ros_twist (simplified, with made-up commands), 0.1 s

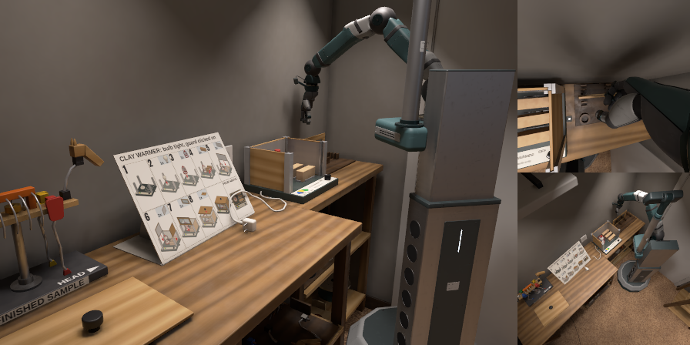R 457 357 234, -59 1 -81, 81 1 -59, 5, tips 17 48 121, 23 66 100, 5 69 107. Base. Camera -1206 867 471, 95 -16 -27, -17 -99 0

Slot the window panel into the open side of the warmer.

twist: {linear: {x: 0.070, y: -0.033, z: -0.008}, angular: {x: 0.02, y: 0.00, z: -1.91}}
gripper: {position: 0.005}
thumb: {thumb_x: 0.000, thumb_y: 0.000, thumb_z: 0.000}
index: {index_x: 0.000, index_y: 0.000, index_z: 0.000}
middle: {middle_x: 0.000, middle_y: 0.000, middle_z: 0.000}
cmd_vel: {linear: {x: 0.000, y: 0.000}, angular: {z: 0.00}}
